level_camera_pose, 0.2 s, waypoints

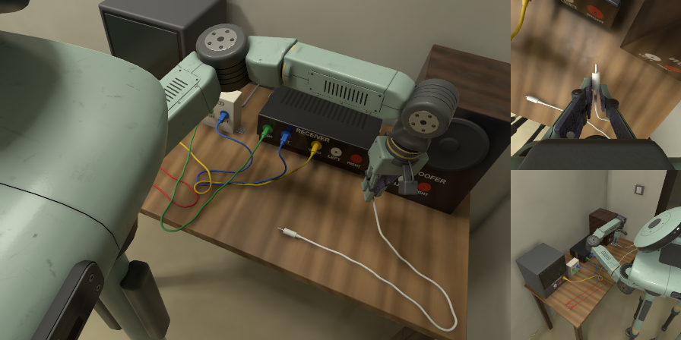R 285 574 466, -2 99 14, 100 1 3, 12. Base. Camera 1447, 5 75 66, 100 -6 0
R571643366498599514600501503012 B500500500

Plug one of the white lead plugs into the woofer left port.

R583646364504599515596500472000
